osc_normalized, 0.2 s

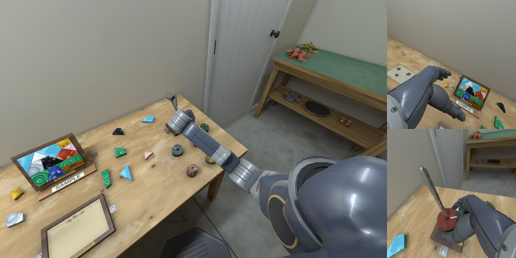R 631 -152 881, 60 31 -74, 34 -93 -12, 41, tips 16 8 125, 15 85 125, 6 44 71, -10 40 63, -22 39 56. L 361 422 1086, 66 -38 -64, -50 -87 0, 96, tips 15 12 123, 21 -106 124, 4 -106 125, -13 -107 122, -28 -104 102. Base. Head -21 48. Camera 106 -27 1396, 62 -24 -74, -36 -93 0

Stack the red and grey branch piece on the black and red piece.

[0.000, 0.000, 0.000, 0.000, 0.000, 0.000, 0.15, 0.000, 0.000, 0.000, 0.000, 0.000, 0.000, 0.000, 0.001, 0.007, 0.001, -0.001, 0.011, -0.002, 0.007, 0.014, 0.000, 0.000, 0.000, 0.000, 0.000, 0.000, -1.00, 0.000, 0.000, 0.000, 0.000, 0.000, 0.000, 0.000, 0.000, 0.000, 0.000, 0.000, 0.000, 0.000, 0.000, 0.000, 0.000, 0.000, 0.000, 0.000, 0.000]
